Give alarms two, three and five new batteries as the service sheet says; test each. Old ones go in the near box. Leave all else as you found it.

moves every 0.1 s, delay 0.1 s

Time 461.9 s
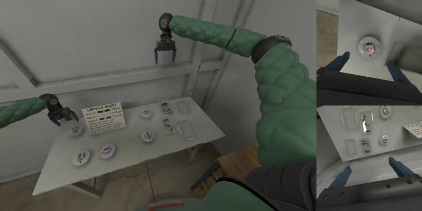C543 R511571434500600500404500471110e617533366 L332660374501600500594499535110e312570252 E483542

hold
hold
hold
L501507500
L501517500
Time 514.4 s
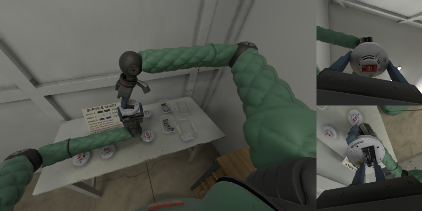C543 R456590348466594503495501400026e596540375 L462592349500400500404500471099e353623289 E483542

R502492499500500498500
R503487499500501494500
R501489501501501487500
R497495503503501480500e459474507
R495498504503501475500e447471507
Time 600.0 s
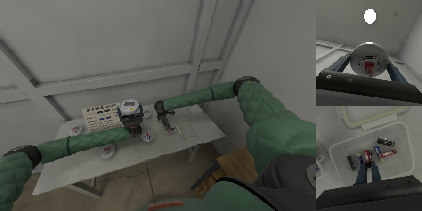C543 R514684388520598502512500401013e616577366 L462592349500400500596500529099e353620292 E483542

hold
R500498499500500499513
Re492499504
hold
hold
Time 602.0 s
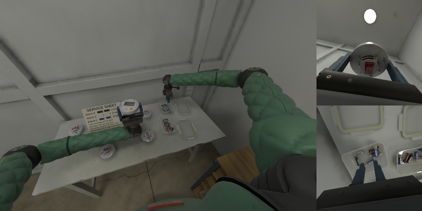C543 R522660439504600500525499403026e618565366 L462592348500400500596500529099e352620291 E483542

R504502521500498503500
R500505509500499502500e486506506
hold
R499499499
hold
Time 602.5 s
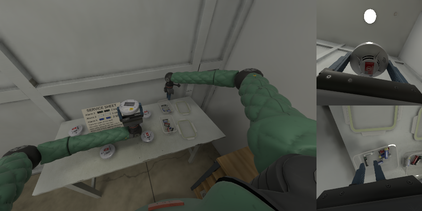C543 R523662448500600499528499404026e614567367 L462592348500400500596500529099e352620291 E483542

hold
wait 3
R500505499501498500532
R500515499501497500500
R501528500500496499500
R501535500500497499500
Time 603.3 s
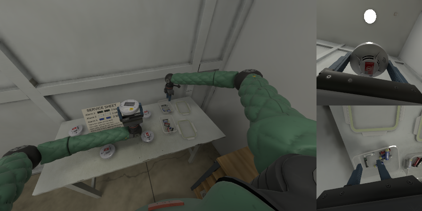C543 R524665448500600500530500405053e614569368 L462592348500400500596500529099e352620291 E483542

R500535499500498500500
R500530499e484517504
R500522498
R500514499
R500509498
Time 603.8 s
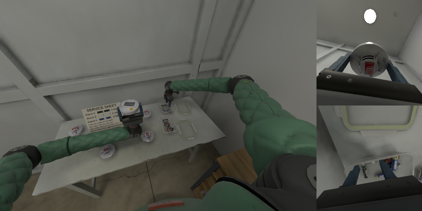C543 R524682448500600500533500406058e610577368 L462592348500400500596500529099e352620291 E483542

R499507499
R499504499
hold
hold
hold
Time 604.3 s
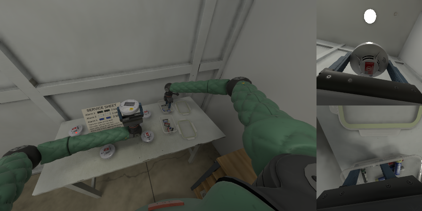C543 R524686448500600500533500406058e609579368 L462592348500400500596500529099e352620291 E483542

hold
R500498499500500500460
R500498499500500500460
R500498498500500500460
R500498498500500500460
R500498499500500500490
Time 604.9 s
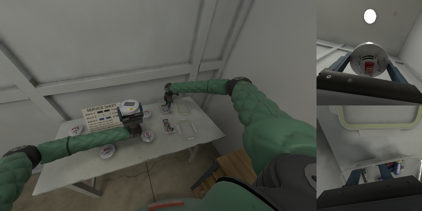C543 R524686448500600500533500406048e609579368 L462592348500400500596500529099e352620291 E483542

R499498499500500500490
R499498499500500500490
hold
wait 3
R500491499
R500482499
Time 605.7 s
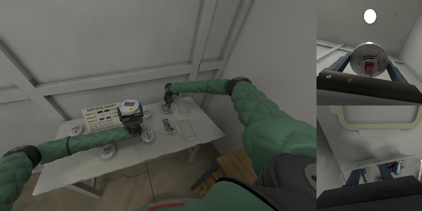C543 R524686448500600499533500406048e609579368 L462592348500400500596500529099e352620291 E483542

R500469499
R499458498e500484503
R498445497500497499500e501478503
R496440494499493499500e503477501
R495439490498490499500e501478502
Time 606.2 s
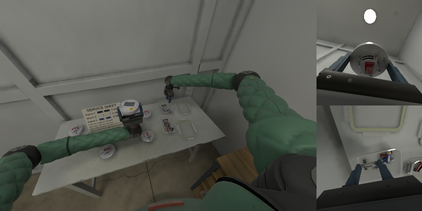C543 R524666448501600500536500407048e613570368 L462592348500400500596500529099e352620291 E483542

R492440486498487499500e500478502
R487444480498485499500e497480503
R484449474497485499500e496482503
R481454468497486499500e495483503
R478458464498486499500
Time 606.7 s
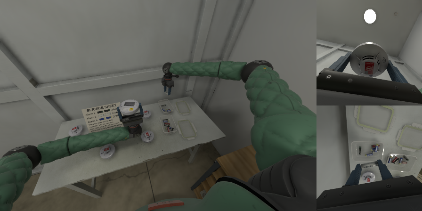C543 R518636438502600497558496419048e618557367 L462592348500400500596500529099e352620291 E483542

R474461459498485498500
R471464453498485498500
R469466450498485498500e485488507
R469467449498485498500e482486508
R469468449498485498500e479487509
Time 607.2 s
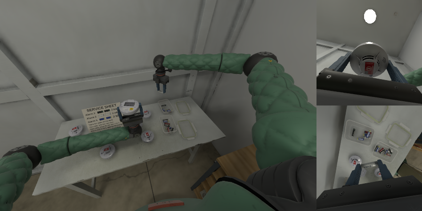C543 R504617415507600496578492438048e616548367 L462592348500400500596500529099e352620291 E483542

R467468448498485499500e479488509
R468468448498486498500e475487510
R468467448498486498500e471487511
R468468448498485498500e468487511
R468468449498485498500e466483510
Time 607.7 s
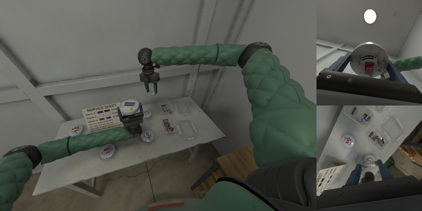C543 R487601388511599495592488462048e607540371 L462593348500400500596500529099e353620292 E483542

R468468449499486498500
R467467449499486498500
R468468448499486498500
R470470451499488498500e458482507
R474476458499492499500
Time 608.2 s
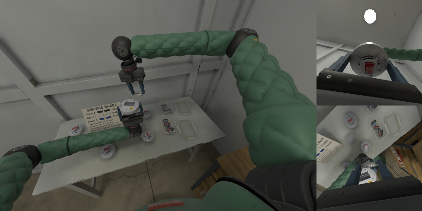C543 R471583361516599498598484488048e589528375 L462592349500400500596500529099e353620292 E483542

R479484466499495499500
R488498479499497500500
R496507492
R501508499
hold
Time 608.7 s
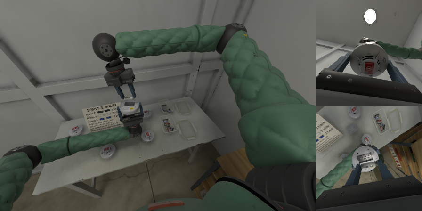C543 R464581350517598498598483495048e577524377 L462592349500400500596500529099e353620292 E483542

hold
hold
hold
hold
hold
R501499499
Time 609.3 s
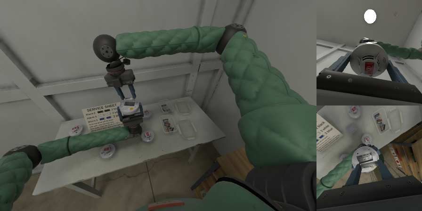C543 R464581350517599498598483495048e577525377 L462592349500400500596500529099e353620292 E483542

hold
hold
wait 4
R500505499500499500500
R500512499500499499500
R500516498499499499500
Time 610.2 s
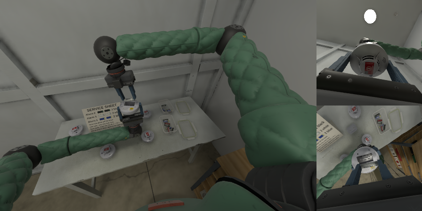C543 R464583350517598498598483495048e577525378 L462592349500400500596500529099e353620292 E483542

R500516498e498512503
R500512499e498508502
R500507499
hold
R501500498
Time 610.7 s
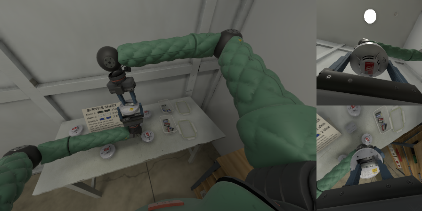C543 R463590350518598497598482496048e576529378 L462592349500400500596500529099e353620292 E483542

hold
hold
R500499499500500500511
hold
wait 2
R501497498
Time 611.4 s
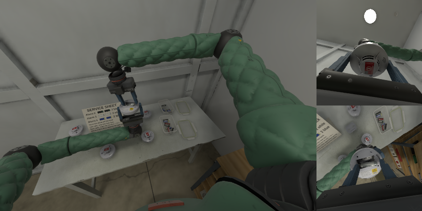C543 R463590350518598497598482496059e576529378 L462592349500400500596500529099e353620292 E483542

R499490499
R498484499
R498488499
hold
hold
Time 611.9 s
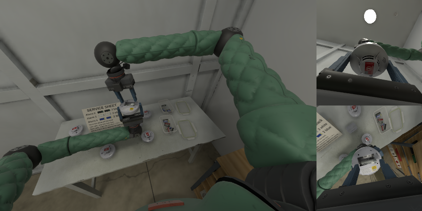C543 R463586350518598497598482496059e575527378 L462592349500400500596500529099e353620292 E483542

hold
hold
R504499499500500506460
R508499499501501512460
R511499499501501515460
R511499499501501516471
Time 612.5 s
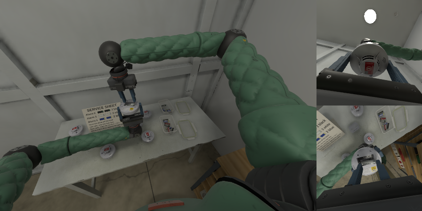C543 R464587350510599498599490495029e582530377 L462592349500400500596500529099e354620292 E483542

R510500499501501516500e539517492
R509499499501501515500
R508498499501500515500
R507499499501500514500
R502503499500501509500
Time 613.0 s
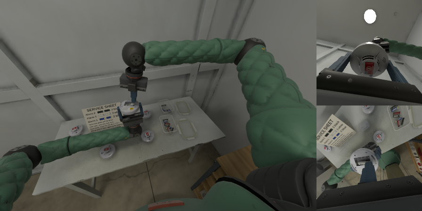C543 R469586350481598500598519494000e602537373 L462592349500400500596500529099e353620292 E483542

R497507498
R493508498
R492506499
R493505499
R494503499
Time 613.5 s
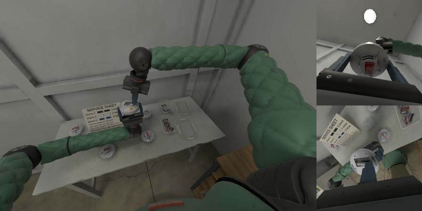C543 R468590350473596500596527494000e606542372 L462592349500400500596500529099e353620292 E483542

R495502498
R494502498
R494502499
R494501499
R495496499
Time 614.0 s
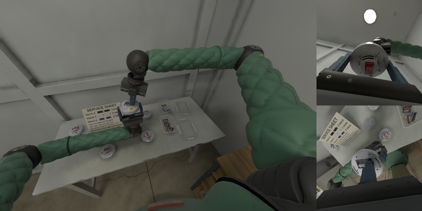C543 R465592351473596500596527493000e603543373 L462592349500400500596500529099e353620292 E483542

R497492498
R499492498
hold
hold
hold
